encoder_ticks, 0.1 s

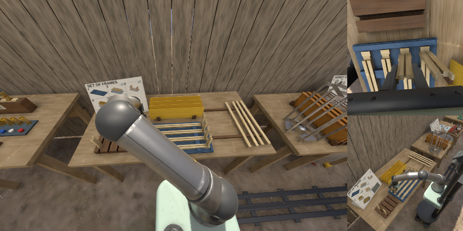R joints -65 47 -39 98 38 49 99, 470 330 105, 0 0 -100, 100 0 0, 28. Torso joints 572. Base. Camera 8 144 761, 64 -4 -76, -6 -100 0
1303,2586,1599,3161,2480,2608,3176,28,572,0,0,2048

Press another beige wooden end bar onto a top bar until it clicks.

1303,2586,1600,3163,2481,2604,3175,1,571,0,0,2048
